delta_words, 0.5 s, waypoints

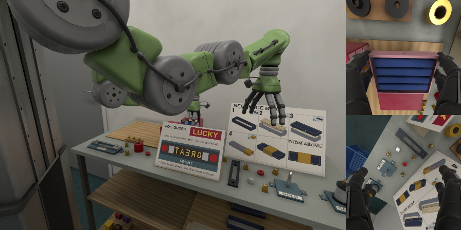R 340 177 603, 0 100 0, -28 0 96, 126, tips 18 -74 147, 18 74 147, -18 74 147, -18 -74 147. L 121 329 912, 0 100 -1, -39 -1 -92, 117, tips 18 68 148, 18 -66 147, -18 -66 147, -18 67 147. Base. Camera 456, 0 28 96, 100 -1 0

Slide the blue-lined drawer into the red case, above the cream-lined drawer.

R left 1 tipaway 0 L down 21 tipaway 0 close 15t500492502i500514503m500514503r500486503 B500500500
